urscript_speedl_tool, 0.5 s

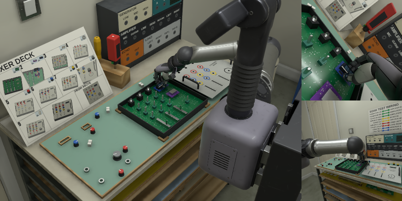R 43 922 1224, -3 100 1, -79 -3 61, 13, tips 13 26 105, 17 52 106, 4 52 104, -10 50 102. Base. Camera 970, 0 64 77, 100 0 0

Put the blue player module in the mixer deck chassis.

speedl(in_tool([0.000, 0.002, -0.029, 0.00, 0.00, 0.00]), a=5)
rq_move(255)
set_thumb([0.000, 0.000, 0.000])
set_index([0.000, 0.000, 0.000])
set_middle([0.000, 0.000, 0.000])
set_ring([0.000, 0.000, 0.000])
set_base([0.000, 0.000, 0.000])
